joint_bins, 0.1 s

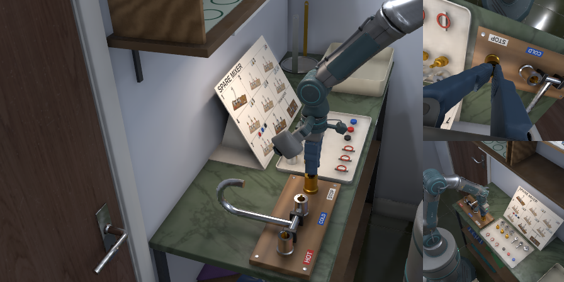R joints -28 16 123 2 42 -4, 404 205 95, -2 1 -100, -51 86 2, 4. Torso joints 142. Base. Camera -363 1015 924, 70 -45 -55, -58 -81 -8

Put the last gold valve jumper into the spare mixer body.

128 129 129 128 127 128 0 128 128 128 128
